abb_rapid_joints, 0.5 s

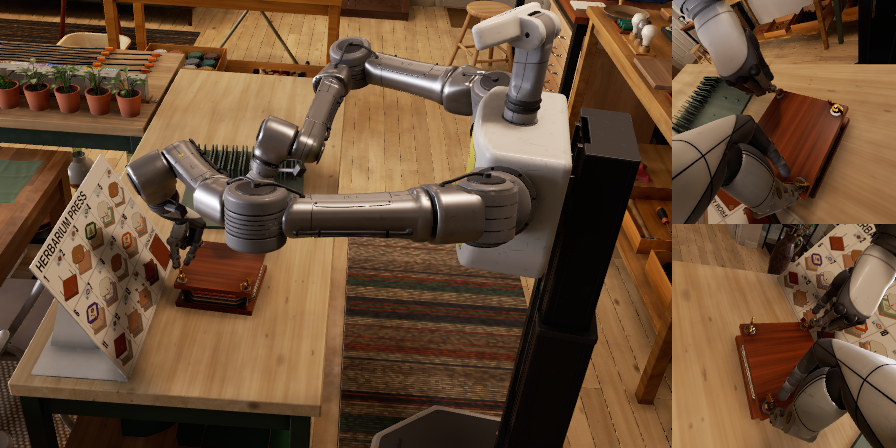R joints 79 43 -84 116 65 -63 48, 570 -16 114, -17 -20 -96, 66 71 -26, 3, tips 16 36 134, 17 65 135, 7 46 79, -10 42 69. L joints 84 41 -83 77 114 -71 -67, 695 133 116, 10 24 -96, 38 89 26, 4, tips 16 -36 134, 17 -65 135, 7 -48 80, -11 -44 71. Torso joints 727. Base. Camera 146 1366 1107, 15 -82 -55, -98 -21 6
T_ROB_R: MoveAbsJ [79.3,43.5,-84.3,116.4,65.1,-62.6,47.9], vmax, fine, tool0;
T_ROB_R: g_MoveTo 3.4;
T_ROB_R: Set_thumb [16.2,36.2,133.9];
T_ROB_R: Set_index [17.0,65.2,135.2];
T_ROB_R: Set_middle [7.2,46.5,78.8];
T_ROB_R: Set_ring [-10.5,42.4,69.0];
T_ROB_L: MoveAbsJ [83.9,41.2,-82.7,76.6,114.4,-70.6,-67.2], vmax, fine, tool0;
T_ROB_L: g_MoveTo 4.4;
T_ROB_L: Set_thumb [16.1,-35.6,134.1];
T_ROB_L: Set_index [17.0,-64.7,135.1];
T_ROB_L: Set_middle [7.2,-47.6,80.3];
T_ROB_L: Set_ring [-10.8,-43.7,71.4];
Set_torso [727.5];
Set_base [0.0,0.0,0.0];

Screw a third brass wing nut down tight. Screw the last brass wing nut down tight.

T_ROB_R: MoveAbsJ [82.0,39.9,-80.6,104.7,100.0,-62.6,-36.1], vmax, fine, tool0;
T_ROB_R: g_MoveTo 4.2;
T_ROB_R: Set_thumb [16.3,36.0,133.7];
T_ROB_R: Set_index [16.9,65.5,135.2];
T_ROB_R: Set_middle [7.1,46.8,80.3];
T_ROB_R: Set_ring [-10.5,43.3,71.8];
T_ROB_L: MoveAbsJ [89.9,49.0,-98.9,94.4,91.1,-44.4,16.3], vmax, fine, tool0;
T_ROB_L: Set_thumb [16.2,-35.2,134.1];
T_ROB_L: Set_index [16.9,-65.0,135.1];
T_ROB_L: Set_middle [7.2,-47.5,80.3];
T_ROB_L: Set_ring [-10.9,-43.8,70.9];
Set_torso [729.3];
Set_base [0.0,-0.1,0.0];
